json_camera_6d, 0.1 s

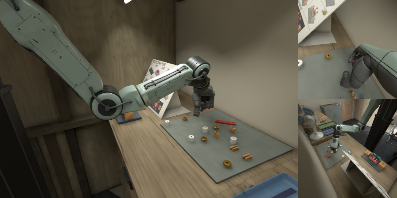R 239 69 789, 5 95 30, 56 -28 78, 21, tips 22 28 128, 23 84 130, 8 53 89, -13 48 80. Base. Camera 1277, -7 -93 -37
{"arm": {"position": [0.239, 0.069, 0.789], "rotation": [-0.829, -0.129, 0.544, 0.557, -0.279, 0.782], "gripper": 0.021, "thumb": [0.022, 0.028, 0.128], "index": [0.023, 0.084, 0.130], "middle": [0.008, 0.053, 0.089], "ring": [-0.013, 0.048, 0.080]}, "base": [0.000, 0.000, 0.000]}

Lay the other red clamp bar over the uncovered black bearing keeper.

{"arm": {"position": [0.286, 0.068, 0.799], "rotation": [-0.854, -0.075, 0.515, 0.511, -0.305, 0.804], "gripper": 0.022, "thumb": [0.023, 0.028, 0.129], "index": [0.023, 0.085, 0.130], "middle": [0.008, 0.053, 0.089], "ring": [-0.013, 0.048, 0.080]}, "base": [0.000, 0.000, 0.000]}
